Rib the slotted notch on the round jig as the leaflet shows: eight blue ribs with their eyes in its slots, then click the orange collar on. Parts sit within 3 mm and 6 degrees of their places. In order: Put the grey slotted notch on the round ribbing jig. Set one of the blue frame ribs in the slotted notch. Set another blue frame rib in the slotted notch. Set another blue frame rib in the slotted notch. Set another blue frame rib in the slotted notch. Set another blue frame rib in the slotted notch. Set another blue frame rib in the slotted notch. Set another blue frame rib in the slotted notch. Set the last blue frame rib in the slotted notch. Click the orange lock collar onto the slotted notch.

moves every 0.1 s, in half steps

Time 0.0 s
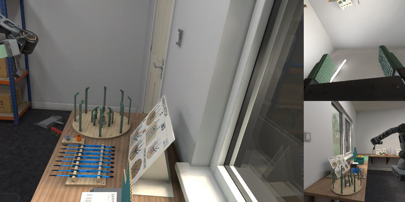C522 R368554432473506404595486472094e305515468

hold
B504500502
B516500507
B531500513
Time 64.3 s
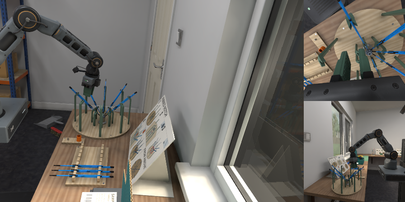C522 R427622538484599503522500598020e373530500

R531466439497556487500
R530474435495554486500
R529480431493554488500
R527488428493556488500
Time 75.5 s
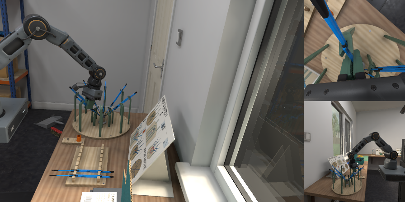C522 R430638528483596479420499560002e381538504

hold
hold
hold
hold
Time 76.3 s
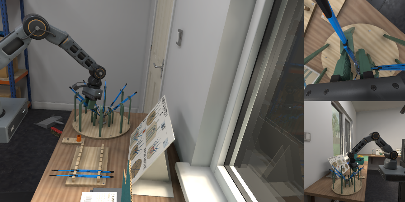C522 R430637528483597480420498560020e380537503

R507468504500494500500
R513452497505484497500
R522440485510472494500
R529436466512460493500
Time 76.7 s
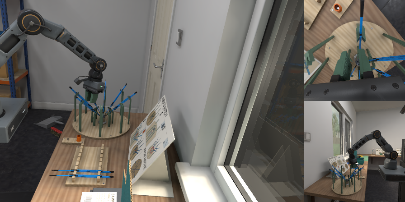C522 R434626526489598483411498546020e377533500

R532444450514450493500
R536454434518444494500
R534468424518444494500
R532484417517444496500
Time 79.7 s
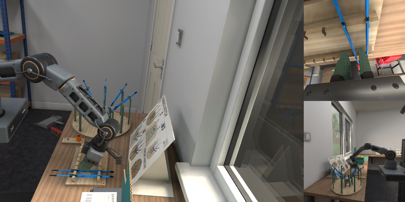C522 R451660438456590494513500401020e404567457

R500530500
R500528500
R502520500
R500510500
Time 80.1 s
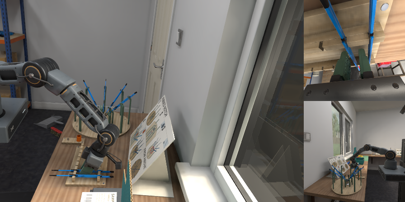C522 R451665438456590494513500401020e405571457

hold
hold
R500500500500498500480
hold
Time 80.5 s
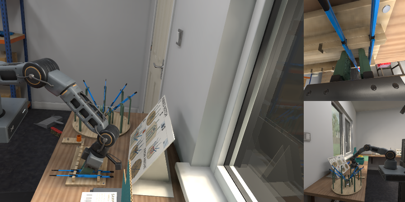C522 R451666438456590494514500401020e406571457

R500500500500500500500
hold
hold
hold
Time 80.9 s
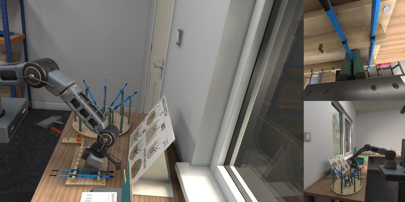C522 R451666438456590494514500401003e406571457

hold
hold
R500498500
R500494500
R500490502500502500500
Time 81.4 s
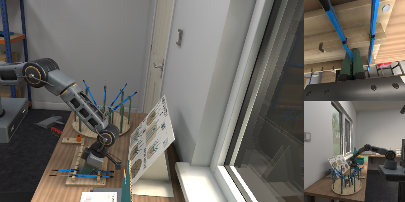C522 R451665438456590494514500401002e405571457

R500474508500506498500
R498456516501514494500
R498436534500526490500
R499426547501534488500
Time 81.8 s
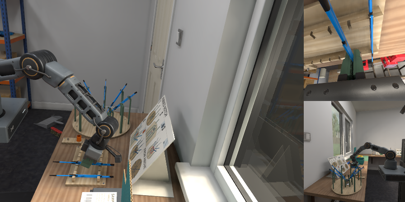C522 R451656442460592498503499400002e402562458

R499422559501538486500
R499422567500540484500
R497426573497540485500
R498428578495542485500
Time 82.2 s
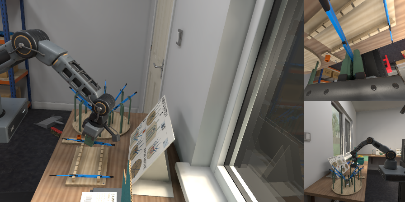C522 R450639456472596507473499404002e394545464

R498432578495542485500
R498434580495540486500
R497440583493540486500
R498444588491542486500
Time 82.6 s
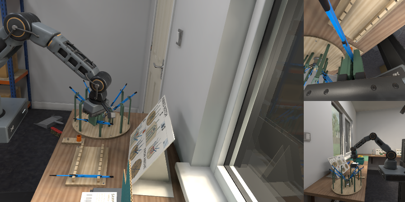C522 R450627471484598509448499415002e384533472

R498450590489544485500
R499458590487544487500
R499468594487544487500
R498478596485544486500
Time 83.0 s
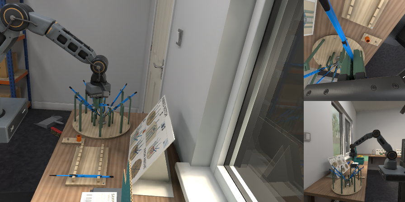C522 R450616494499600501420499440002e376527481

R496492596480544489500
R499508594478544489500
R498532586476542490500
R500550572475538492500
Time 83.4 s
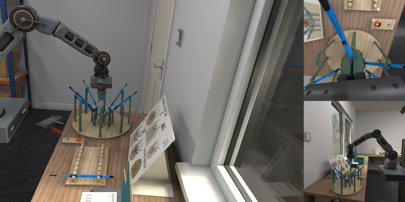C522 R449618514505598482405499468002e377530493

R500560551477532493500
R499556531481522495500
R499540514488512497500
R501524504496506499500
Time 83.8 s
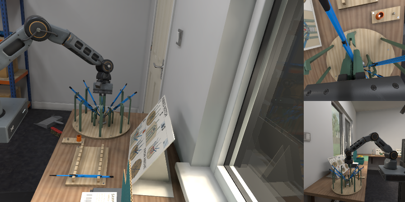C522 R449629522504594467401499486002e383539502

hold
hold
hold
hold
R500506500
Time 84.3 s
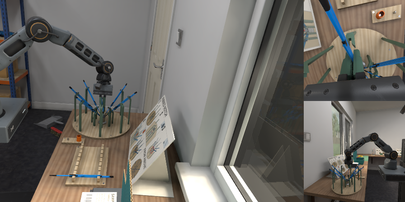C522 R449630522503594467401499487002e383540503

R498510500
R499516498
R501520496
R501520494500500502500
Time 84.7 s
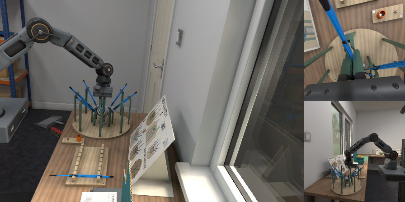C522 R449633522503594467401499487002e384541503

R501518496
R500514498
R500512500
R499508504
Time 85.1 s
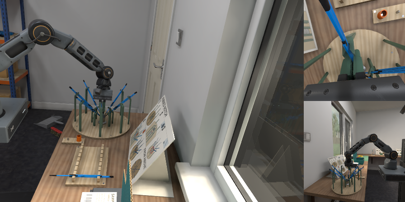C522 R449637521503594467401498487002e386542504

R499508506
R499508506
R499506506
hold
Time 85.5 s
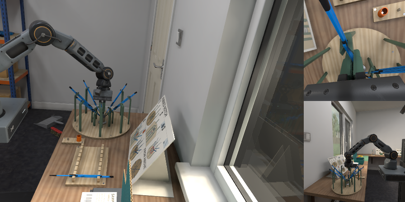C522 R449638522503594467401498487002e386543504

hold
hold
R500500500500500500518
hold
hold
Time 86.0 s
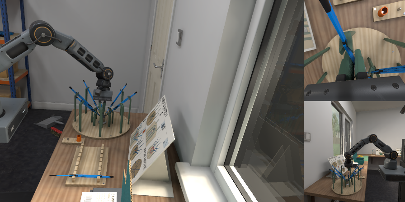C522 R449638523503594467401498487011e386543505

hold
hold
hold
R500498500
R500494500
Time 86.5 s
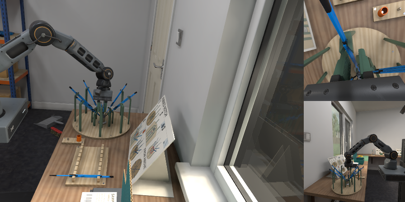C522 R449638523503594467401498487020e386543505

R499482504500498500500
R500466510502496500500
R499446506506490501500
R499428496508484502500
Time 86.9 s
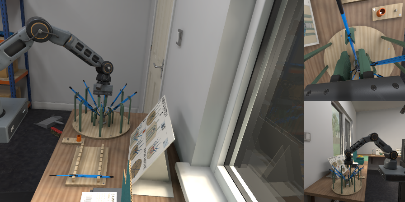C522 R449631524504595469402498483020e383540503

R499418477512476503500
R500420457516468504500
R501432433515462506500
R502448414515460506500
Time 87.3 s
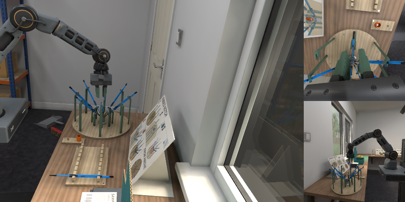C522 R449613512507598482410499457020e375529493

R504468404515458508500
R505486400512458509500
R505502399510460509500
R504516396510460511500
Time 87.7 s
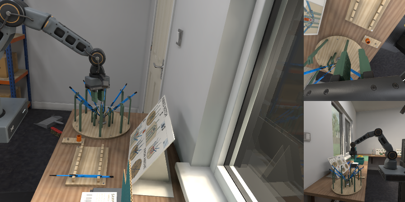C522 R450610490504600494427499431020e371524482

R506528397508458510500
R507538399506460510500
R506544405506462510500
R505554407506462510500
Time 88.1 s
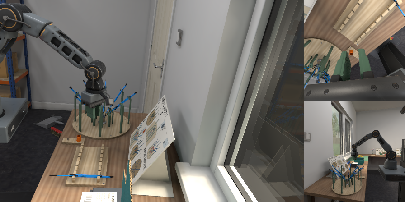C522 R451618471498600500448499414020e377527473

R505560409504462509500
R506564411502462509500
R505568417502464511500
R506574421502466511500
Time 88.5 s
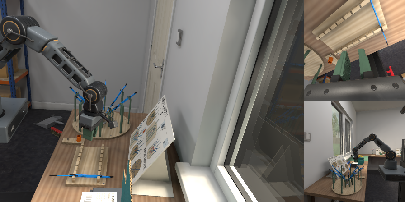C522 R452634450489599503477500403020e386536464

R505578425502466511500
R506580430500464510500
R505578435498464510500
R504572449498470508500
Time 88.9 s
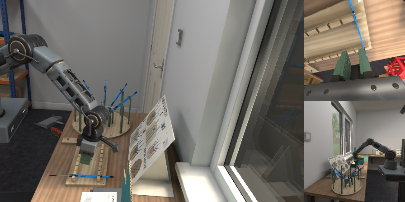C522 R453649436481598500501500400020e396550455

R504556466499476506500
R503534480499484504500
R502514492500492502500
hold
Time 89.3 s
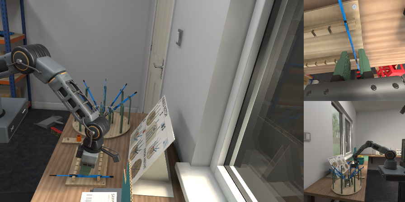C522 R453658431478597498513501401020e399558453

hold
R500500502
hold
R500506500
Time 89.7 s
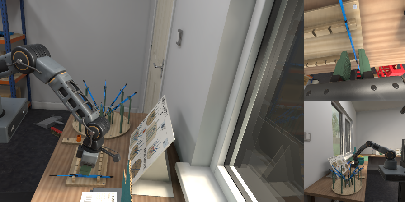C522 R453658431478597497514500401020e399558453

R500514500
R500524500
R500530500
R500530500
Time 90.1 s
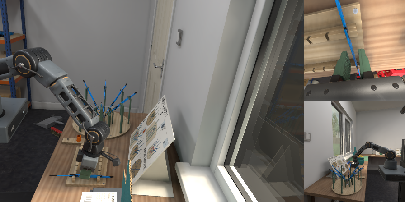C522 R453663431478597497514500401020e401561452

R500524500
R500514500
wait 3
R500500500500500500480
hold
hold
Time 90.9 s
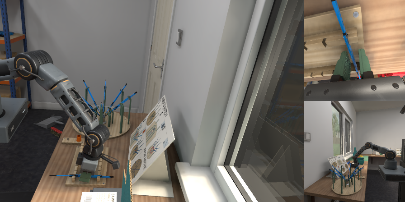C522 R453666431478597497514500401020e401563452

hold
hold
hold
hold
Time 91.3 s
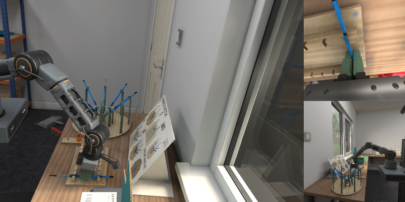C522 R453666431478597497513500401003e401563452

hold
R500498500
R500494500
R501480504500502498500
R501460513500506498500
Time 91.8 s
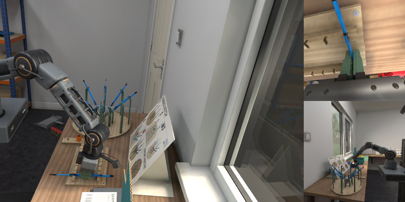C522 R453664431479598497513500401002e401562452

R499440529499510496500
R498424545500514492500
R497414557502516490500
R499414567502516492500
